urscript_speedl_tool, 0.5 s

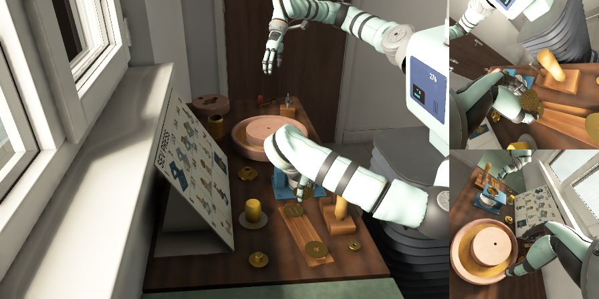R 145 407 1198, 0 100 0, -54 0 -84, 66, tips 13 0 105, 18 79 106, 4 78 106. L 164 552 702, 1 100 0, -48 1 -88, 47, tips 13 -10 104, 18 -69 105, 3 -70 105. Base. Camera 661, -3 52 86, 100 5 0

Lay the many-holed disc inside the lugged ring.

speedl(in_tool([0.000, 0.000, 0.000, 0.00, 0.00, 0.00]), a=5) # right
rq_move(44) # right
set_thumb([0.000, 0.000, 0.000]) # right
set_index([0.000, 0.000, 0.000]) # right
set_middle([0.000, 0.000, 0.000]) # right
speedl(in_tool([-0.024, -0.073, -0.024, -0.01, -0.01, -0.57]), a=5) # left
rq_move(156) # left
set_thumb([-0.002, -0.006, -0.001]) # left
set_index([-0.001, 0.005, -0.001]) # left
set_middle([0.002, 0.003, -0.001]) # left
set_base([0.000, 0.000, 0.000])
